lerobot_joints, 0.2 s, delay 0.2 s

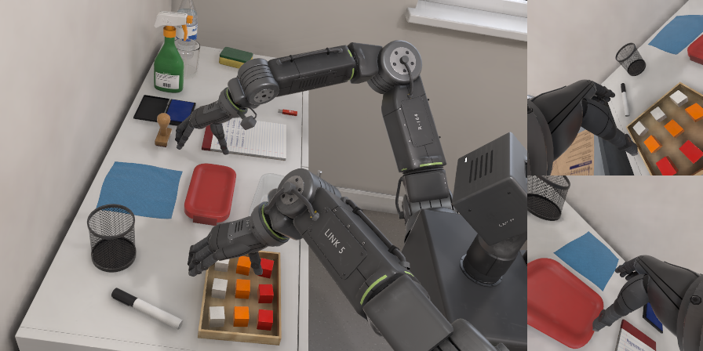R joints -23 136 26 98 110 -49 32, 556 -308 858, 1 -3 -100, 100 1 1, 81, tips 13 -10 103, 18 89 104, 3 90 105, -11 90 102, -24 88 86. L joints 151 24 -118 108 106 -67 76, 463 40 902, 0 0 -100, -100 0 0, 81, tips 13 10 103, 18 -89 104, 3 -90 105, -11 -90 102, -24 -88 86. Torso joints 398. Camera 456 558 1531, -4 -77 -64, -99 -7 14
{"right_j1.pos": -22.6, "right_j2.pos": 135.7, "right_j3.pos": 26.4, "right_j4.pos": 97.7, "right_j5.pos": 109.8, "right_j6.pos": -49.0, "right_j7.pos": 32.3, "right_grip.pos": 100, "right_thumb_x.pos": 12.5, "right_thumb_y.pos": -10.5, "right_thumb_z.pos": 103.3, "right_index_x.pos": 17.7, "right_index_y.pos": 89.1, "right_index_z.pos": 104.2, "right_middle_x.pos": 3.3, "right_middle_y.pos": 89.7, "right_middle_z.pos": 105.3, "right_ring_x.pos": -10.5, "right_ring_y.pos": 90.0, "right_ring_z.pos": 102.2, "right_little_x.pos": -23.6, "right_little_y.pos": 87.9, "right_little_z.pos": 85.7, "left_j1.pos": 150.5, "left_j2.pos": 23.6, "left_j3.pos": -117.9, "left_j4.pos": 107.8, "left_j5.pos": 106.3, "left_j6.pos": -67.2, "left_j7.pos": 75.6, "left_grip.pos": 100, "left_thumb_x.pos": 12.6, "left_thumb_y.pos": 10.3, "left_thumb_z.pos": 103.3, "left_index_x.pos": 17.7, "left_index_y.pos": -89.0, "left_index_z.pos": 104.3, "left_middle_x.pos": 3.3, "left_middle_y.pos": -89.5, "left_middle_z.pos": 105.2, "left_ring_x.pos": -10.5, "left_ring_y.pos": -90.1, "left_ring_z.pos": 102.1, "left_little_x.pos": -23.7, "left_little_y.pos": -87.9, "left_little_z.pos": 85.7, "t1.pos": 398.4}

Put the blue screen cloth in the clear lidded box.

{"right_j1.pos": -46.7, "right_j2.pos": 145.3, "right_j3.pos": 46.0, "right_j4.pos": 77.0, "right_j5.pos": 104.4, "right_j6.pos": -51.6, "right_j7.pos": 33.2, "right_grip.pos": 100, "right_thumb_x.pos": 12.5, "right_thumb_y.pos": -10.3, "right_thumb_z.pos": 103.3, "right_index_x.pos": 17.8, "right_index_y.pos": 89.0, "right_index_z.pos": 104.3, "right_middle_x.pos": 3.3, "right_middle_y.pos": 89.6, "right_middle_z.pos": 105.3, "right_ring_x.pos": -10.6, "right_ring_y.pos": 89.9, "right_ring_z.pos": 102.2, "right_little_x.pos": -23.6, "right_little_y.pos": 87.8, "right_little_z.pos": 85.8, "left_j1.pos": 151.5, "left_j2.pos": 27.7, "left_j3.pos": -119.0, "left_j4.pos": 109.9, "left_j5.pos": 105.8, "left_j6.pos": -67.6, "left_j7.pos": 73.5, "left_grip.pos": 100, "left_thumb_x.pos": 12.6, "left_thumb_y.pos": 10.3, "left_thumb_z.pos": 103.3, "left_index_x.pos": 17.7, "left_index_y.pos": -89.0, "left_index_z.pos": 104.3, "left_middle_x.pos": 3.3, "left_middle_y.pos": -89.5, "left_middle_z.pos": 105.2, "left_ring_x.pos": -10.5, "left_ring_y.pos": -90.1, "left_ring_z.pos": 102.1, "left_little_x.pos": -23.7, "left_little_y.pos": -87.9, "left_little_z.pos": 85.7, "t1.pos": 398.6}
